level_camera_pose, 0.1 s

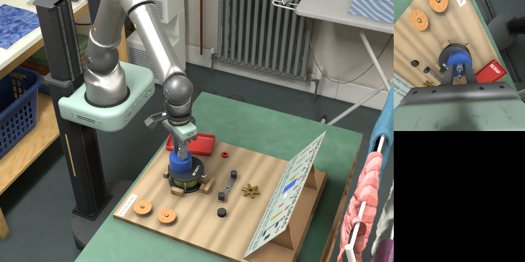R -57 1056 1139, 0 100 0, -57 0 82, 26. Camera 1190, -1 65 76, 100 1 0
R486764535500600500443500582026

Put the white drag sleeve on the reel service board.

R486765535500600500443500582026
